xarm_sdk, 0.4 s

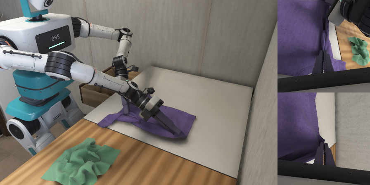R 733 -45 847, 85 -10 -52, 48 -28 83, 4. L 475 29 827, 40 -57 -72, -9 -81 58, 4. Base. Camera 841 -700 1417, -33 79 -51, 92 38 -1
right.set_servo_cartesian([733.3, -44.7, 846.6, 122.0, -10.8, 76.4])
right.set_gripper_position(26)
left.set_servo_cartesian([474.5, 28.8, 827.3, 140.9, -22.3, 10.4])
left.set_gripper_position(25)
base.move(0.0, 0.0, 0.0)

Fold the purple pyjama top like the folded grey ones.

right.set_servo_cartesian([734.3, -32.1, 839.2, 120.6, 6.9, 87.4])
right.set_gripper_position(0)
left.set_servo_cartesian([474.2, 28.8, 827.2, 140.9, -22.2, 10.4])
left.set_gripper_position(19)
base.move(-0.2, 0.0, 0.0)
